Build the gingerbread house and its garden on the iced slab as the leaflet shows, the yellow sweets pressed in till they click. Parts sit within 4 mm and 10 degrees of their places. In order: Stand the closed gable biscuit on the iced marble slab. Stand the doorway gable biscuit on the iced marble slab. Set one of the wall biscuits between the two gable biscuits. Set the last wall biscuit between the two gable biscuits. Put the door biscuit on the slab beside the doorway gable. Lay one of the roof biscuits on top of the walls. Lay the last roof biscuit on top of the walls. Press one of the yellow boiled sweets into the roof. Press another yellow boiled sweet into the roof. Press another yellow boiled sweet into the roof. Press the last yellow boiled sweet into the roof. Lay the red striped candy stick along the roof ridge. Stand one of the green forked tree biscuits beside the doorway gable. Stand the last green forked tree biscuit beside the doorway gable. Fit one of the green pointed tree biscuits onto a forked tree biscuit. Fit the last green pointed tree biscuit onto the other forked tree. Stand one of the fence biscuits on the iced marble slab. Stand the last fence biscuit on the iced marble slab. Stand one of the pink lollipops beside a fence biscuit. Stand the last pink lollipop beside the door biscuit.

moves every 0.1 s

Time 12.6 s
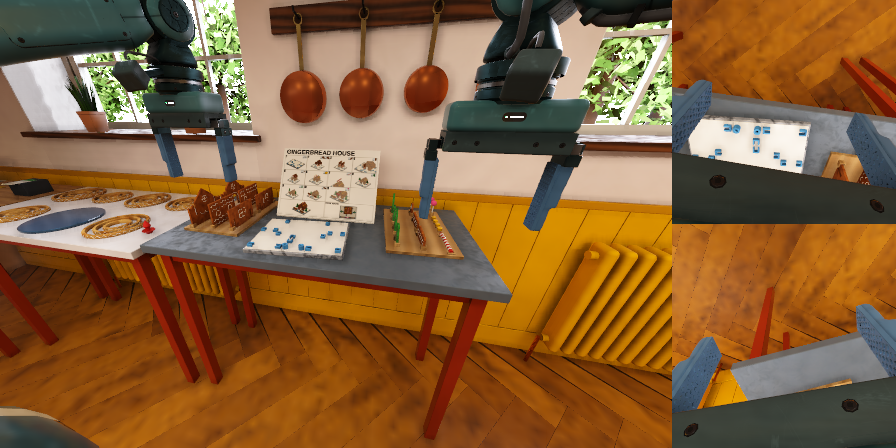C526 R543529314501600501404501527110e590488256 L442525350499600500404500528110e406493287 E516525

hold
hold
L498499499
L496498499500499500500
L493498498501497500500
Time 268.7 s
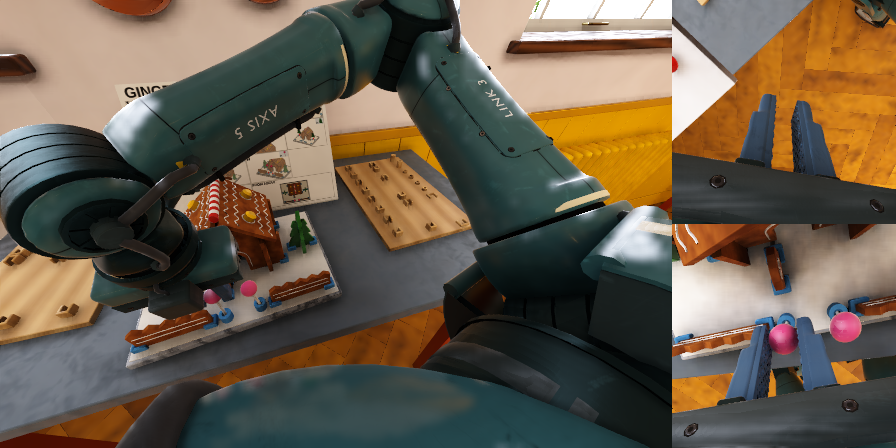C543 R458572290490597523593501536022e518503327 L376521244500600500580500440015e388500178 E468543

R501504500
R501504500
hold
hold
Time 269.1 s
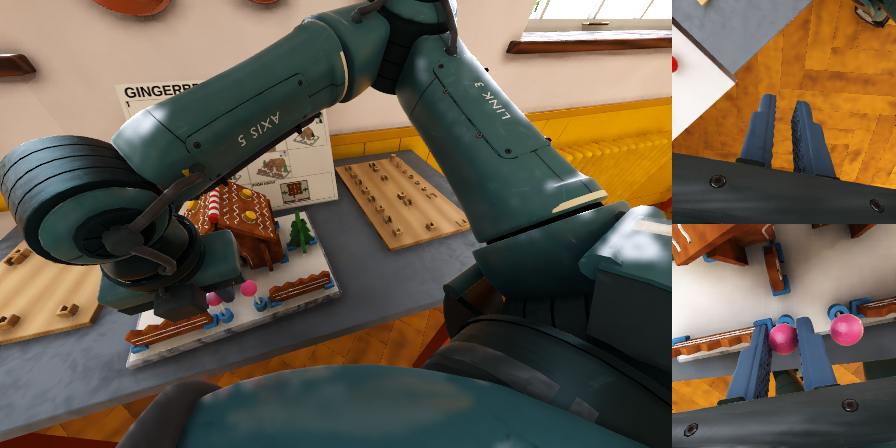C543 R458574290489597523593501536022e517504328 L376521244500600500580500440015e388500178 E468543

R500500500500500499510
hold
hold
R500500500
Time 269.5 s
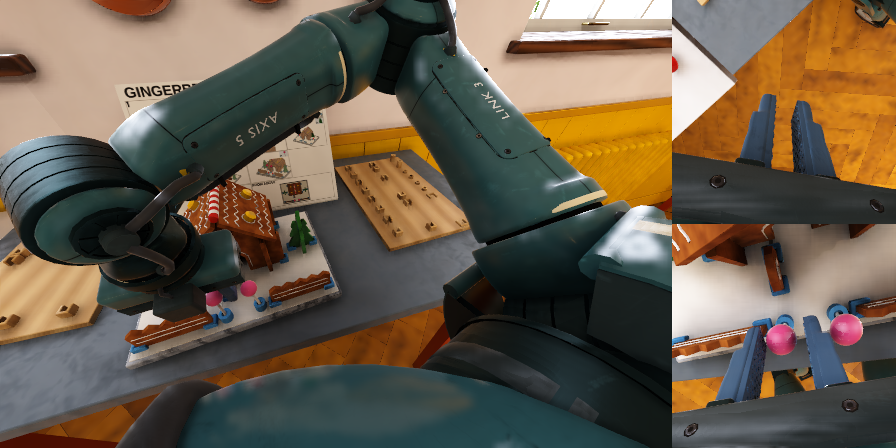C543 R458574290490597523593501536032e517504327 L376521244500600500580500440015e388500178 E468543

hold
hold
hold
R501490497
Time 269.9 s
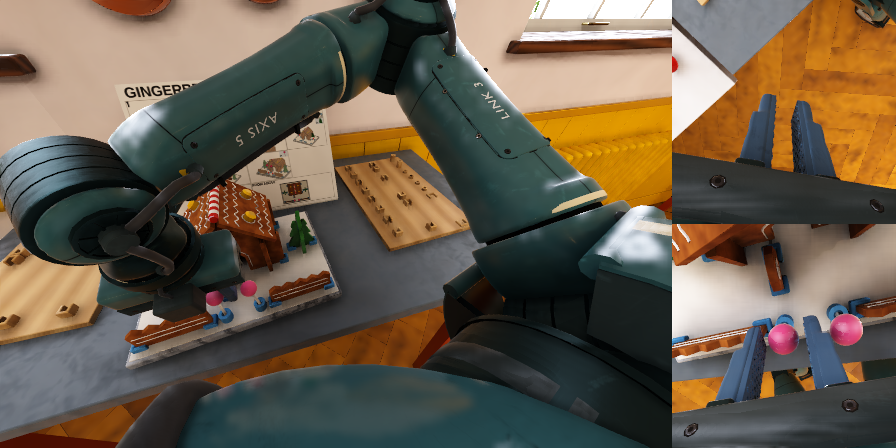C543 R458574290490597523593500536032e517504327 L376521244500600500580500440015e388500178 E468543

R502479495
R503471496
R506468499500502500500
R516466509498508500500
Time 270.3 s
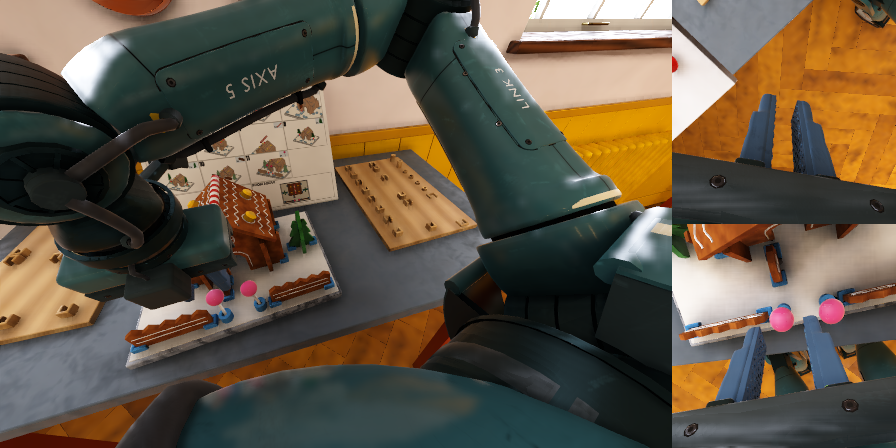C543 R460562288490597524594501535032e520499326 L376521244500600500580500440015e388500178 E468543

R526466520497513500500
R532470526496516501500
R534475527496517501500
R534476528496518500500
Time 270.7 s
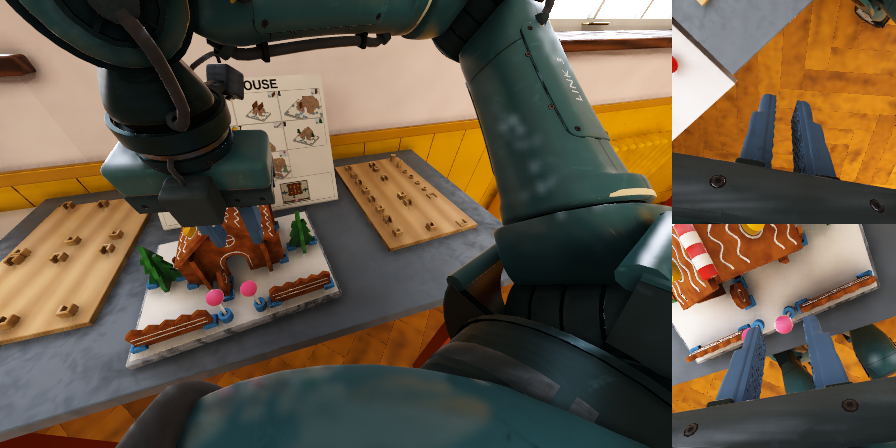C543 R473549299494598520599504513032e539497329 L376521244500600500580500440015e388500178 E468543

R535476528495518500500
R535476528495518500500
R535476528496518500528
R534476528496518500500e538504495
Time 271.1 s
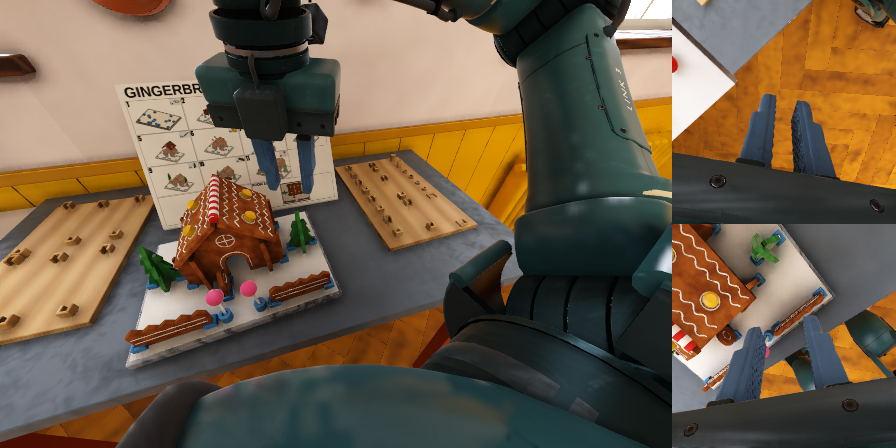C543 R486539309497599515599504489032e558499330 L376521244500600500580500440015e387500178 E468543

R534476528496518500500e535503492
R534476528496518500500e534498487
R534476528496517500500e532493483
R534476527496517500500e528493483
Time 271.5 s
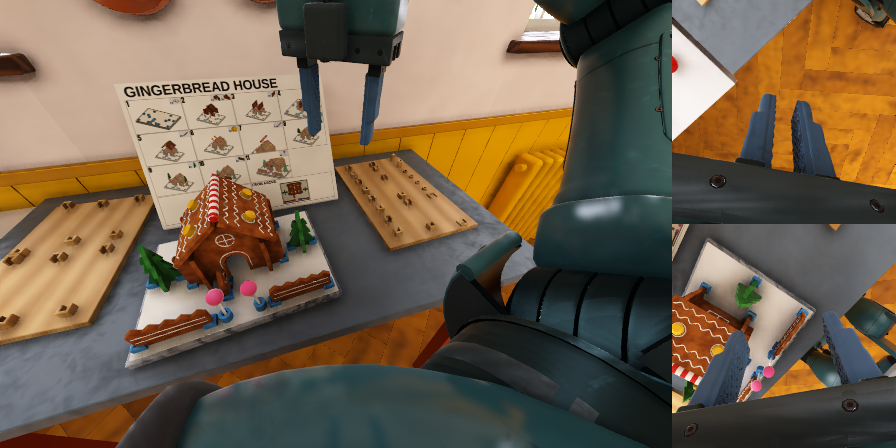C543 R503527323500600508591503459060e574498325 L376521244500600500580500440015e388500178 E468543

R533478526496517500500e522497486
R527485522497514500500e516502492
R520494517498511500500e511505497
R510499509499506500500
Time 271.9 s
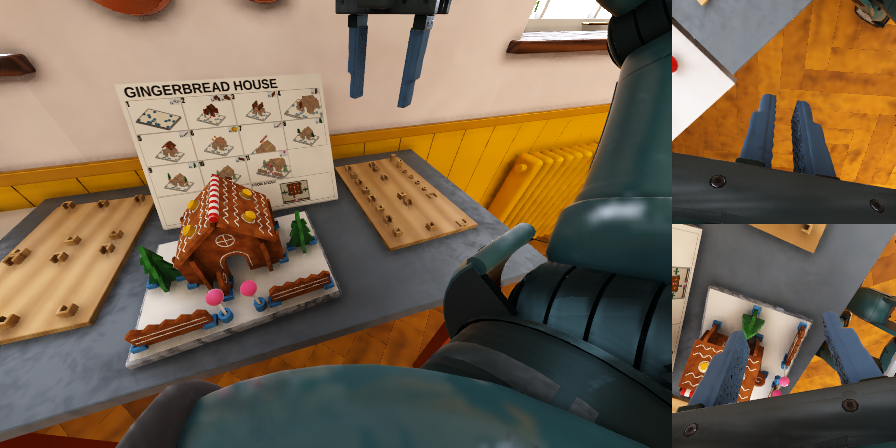C543 R515520333500600502580501440060e582499321 L376521244500600500580500440015e388500178 E468543

R503500503
hold
hold
R494505495501496499472
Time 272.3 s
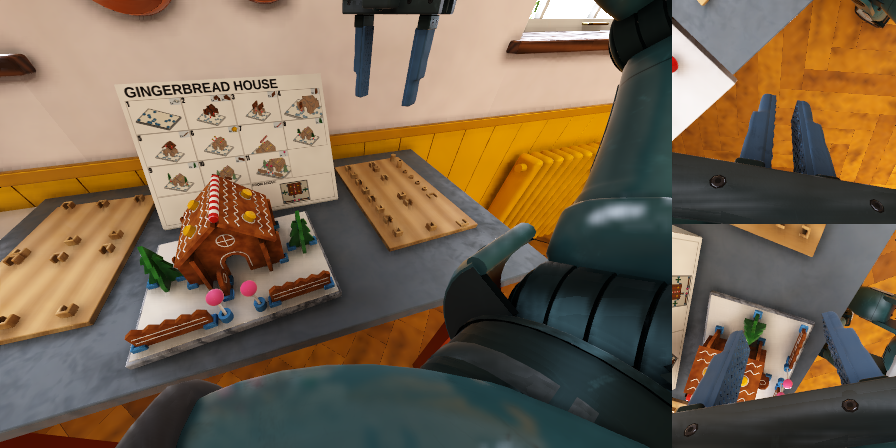C543 R516520334500600502580501440060e582499321 L376521244500600500580500440015e388500178 E468543

R487511488502492499500
R481517482503488499500
R477521479504486498500
R475523477504485498500
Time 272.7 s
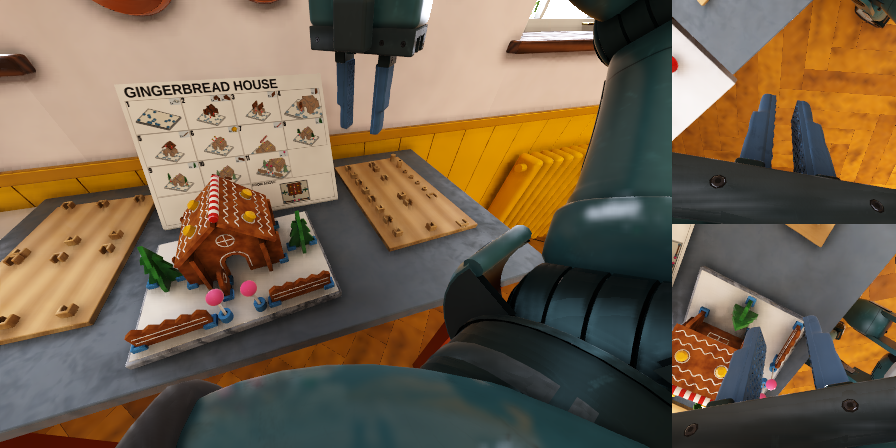C543 R507528326502600508590502456032e578498322 L376521244500600500580500440015e388500178 E468543

R474523476504484498500
R474523476504483498500e478490503
R473523477504483498500e476490503
R473523477504484498500e473491503
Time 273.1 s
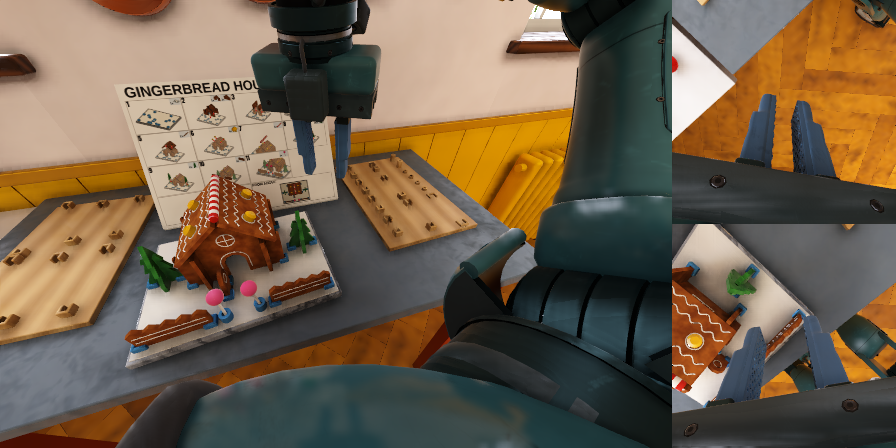C543 R495539315503599515598500480032e568494324 L376521244500600500580500440015e388500178 E468543

R473523477504484499500e470492503
R473523477504483499500e467492502
R473524477504483498500
R474524476504484498500
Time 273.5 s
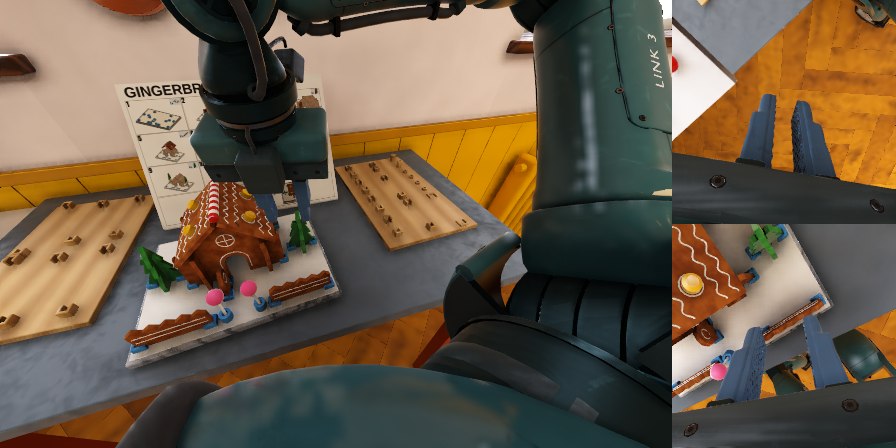C543 R484550304502598522600497506032e553490325 L376521244500600500580500440015e388500178 E468543

R474524475504484498500
R474525476504484499500
R475525477503484499500
R479523481503486499500
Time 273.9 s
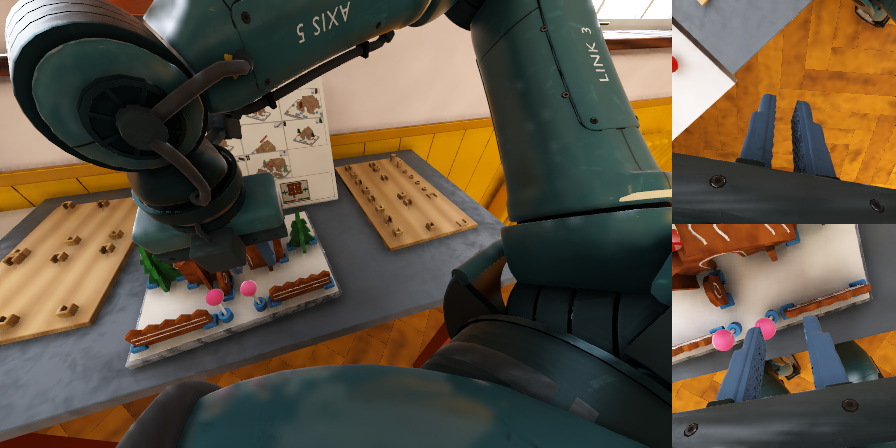C543 R474559295499596527596494527032e534489323 L376521244500600500580500440015e388500178 E468543

R484519485502490499500
R491511492501495499500
hold
R500500500
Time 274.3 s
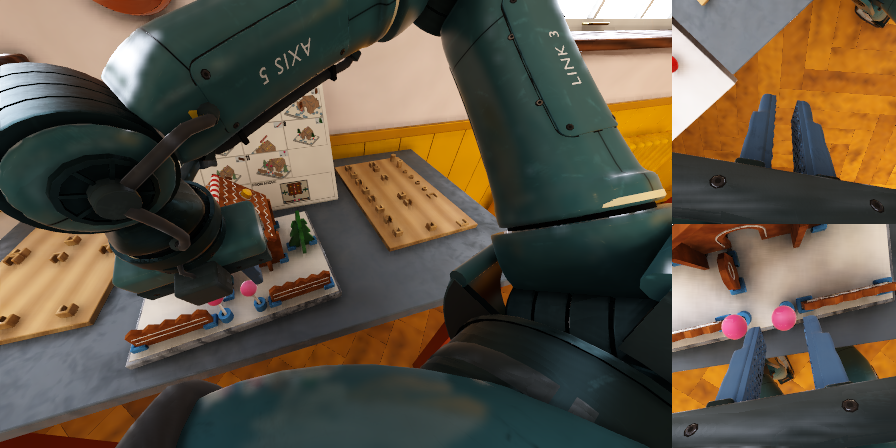C543 R470565291498596529593491536032e526490321 L376521244500600500580500440015e388500178 E468543

R501500500500500501500
R500500500
R500501501
R500509503
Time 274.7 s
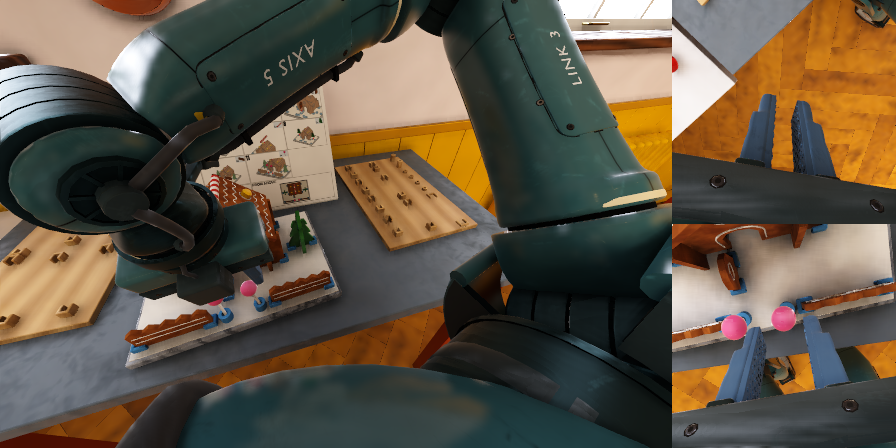C543 R470565291497596529593492536032e526490322 L376521244500600500580500440015e388500178 E468543

R500517505
R499520506
R499518505
R500511503
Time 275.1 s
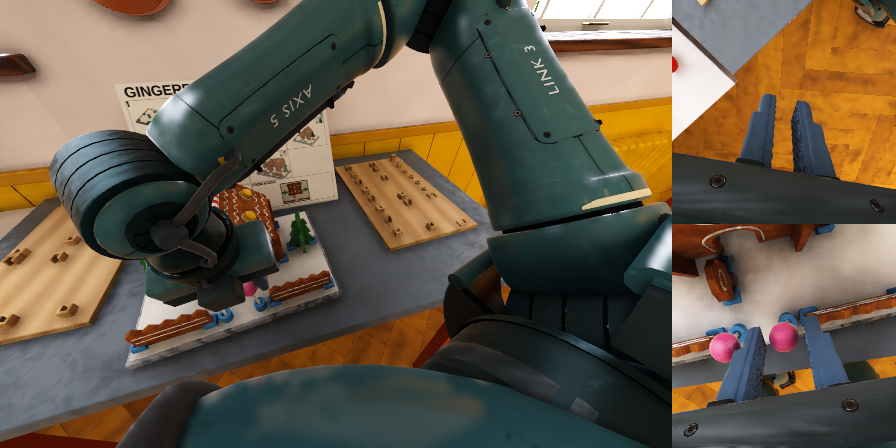C543 R469573293497596529593492536032e524494324 L376521244500600500580500440015e388500178 E468543

R500504501500499501500
hold
R500499500500500500500
hold
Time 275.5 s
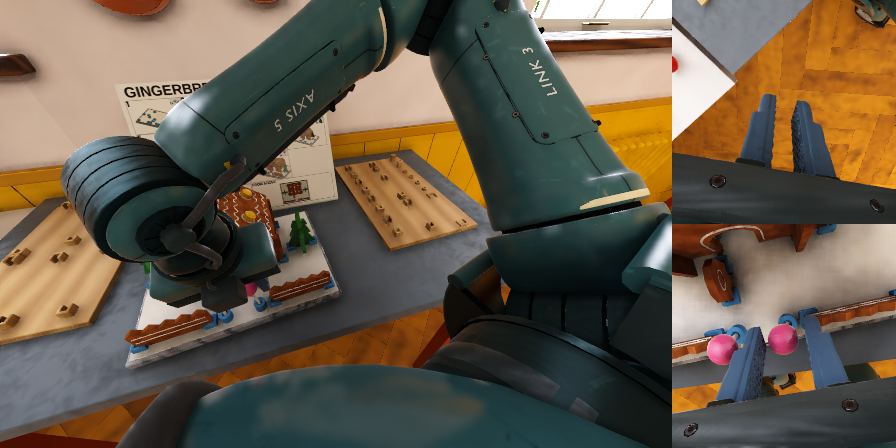C543 R469574294496596529593493536032e524494324 L376521244500600500580500440015e388500178 E468543

R500500500500500500488
hold
hold
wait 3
R500500501500500501500
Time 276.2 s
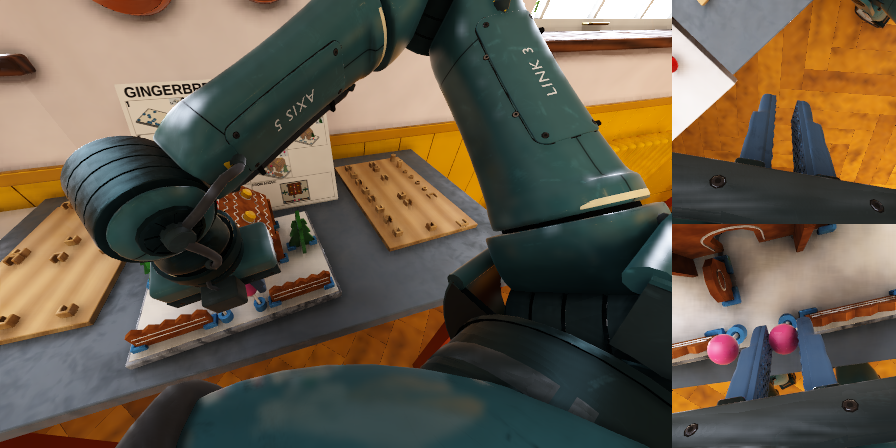C543 R469574294496596529593493536022e524494324 L376521244500600500580500440015e388500178 E468543

R501500501499500503500
R502500501497500504500
R503500501497500504500
R502500501497500504500e513500504
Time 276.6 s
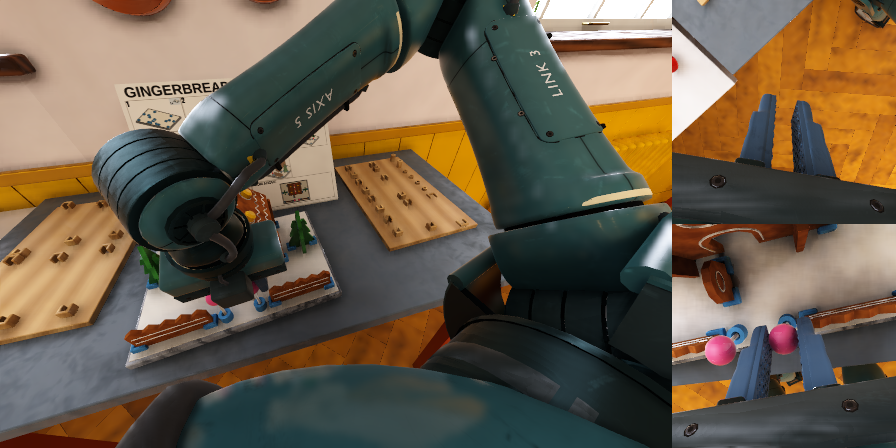C543 R470574294491596526593499537022e529495326 L376521244500600500580500440015e388500178 E468543

R502500501498500504500
R501500501499500503500
hold
hold
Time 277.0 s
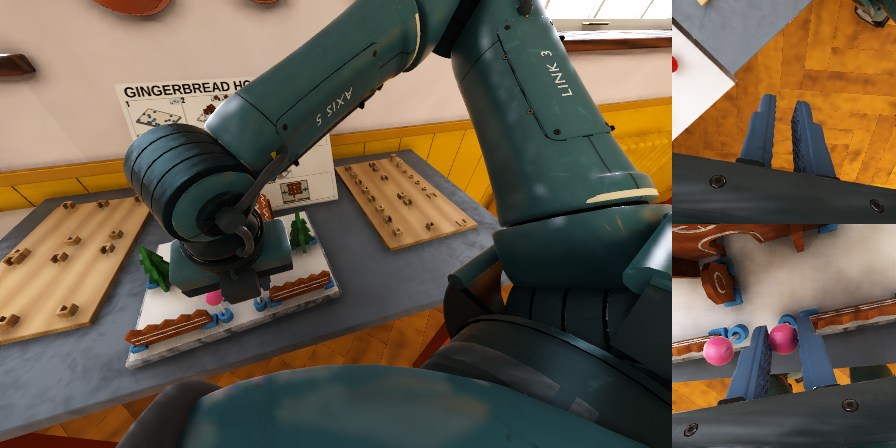C543 R470574294487596523593504537022e532495327 L376521244500600500580500440015e388500178 E468543

R500500500500500499510
hold
R501500500500500500500
hold
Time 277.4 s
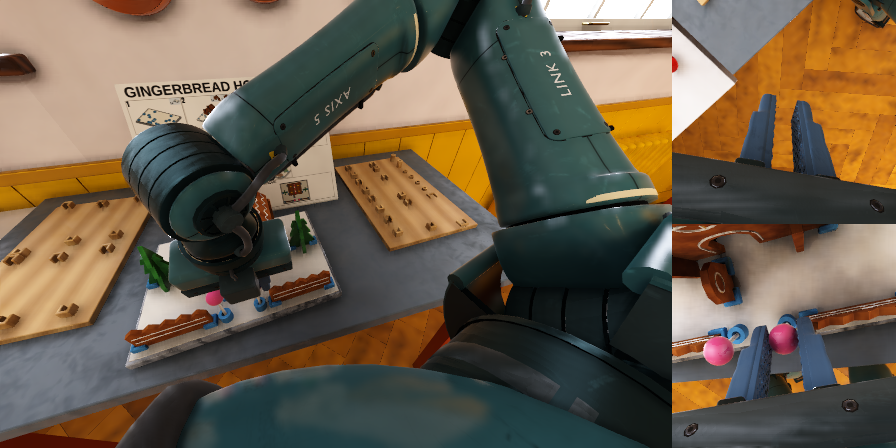C543 R470574294487596523593504537022e532495327 L376521244500600500580500440015e388500178 E468543

hold
hold
hold
hold
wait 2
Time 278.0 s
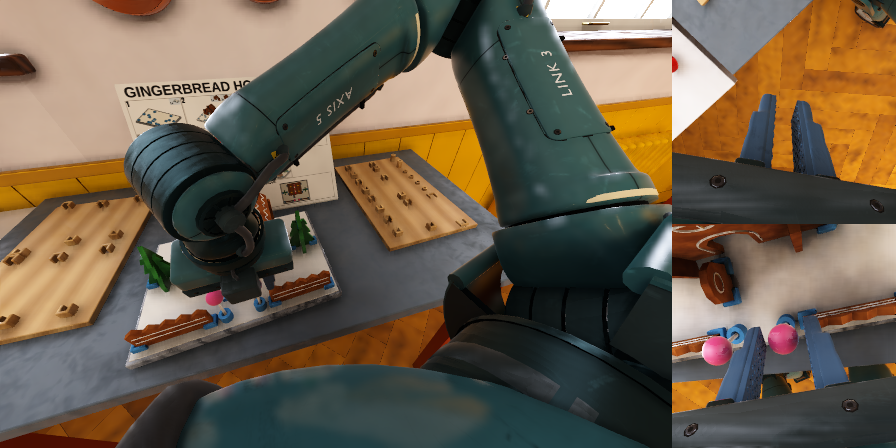C543 R471574294487596523593504537032e532495327 L376521244500600500580500440015e388500178 E468543

R501490497
R502479495
R504472496500501500500
R506468500499503500500
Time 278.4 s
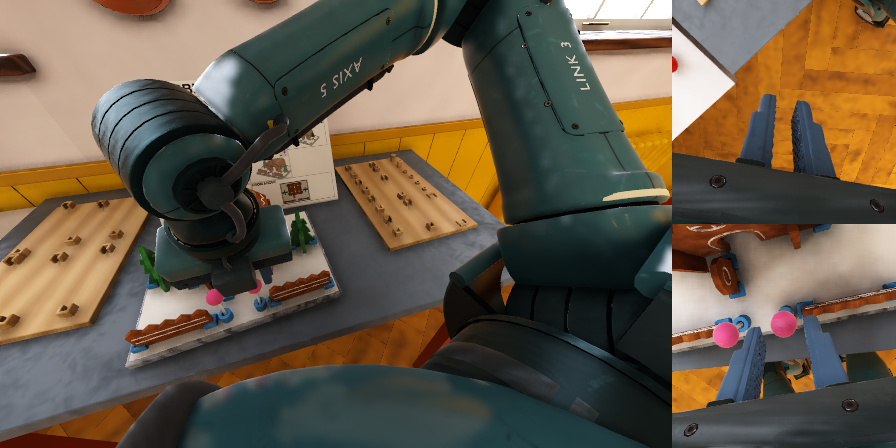C543 R472566293487596524593504536032e535492326 L376521244500600500580500440015e388500178 E468543

R513464509498508500500
R520463518496512500500
R524466523495515500500
R526470525495517500500
